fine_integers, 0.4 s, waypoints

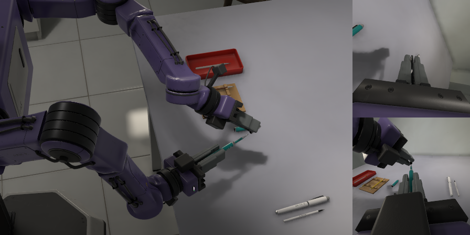R 583 -179 895, 85 53 -1, 53 -84 8, 10. L 676 -110 906, 80 -9 -60, 41 -65 64, 9. Camera 423 -1019 1983, 5 66 -75, 100 -8 -1
58297,-17931,89514,-19150,-6412,-19491,1046,67594,-11023,90593,22651,9810,10742,897

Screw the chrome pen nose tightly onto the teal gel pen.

58304,-17921,89513,-19137,-6410,-19500,7,65053,-12557,90739,22531,9653,11127,33
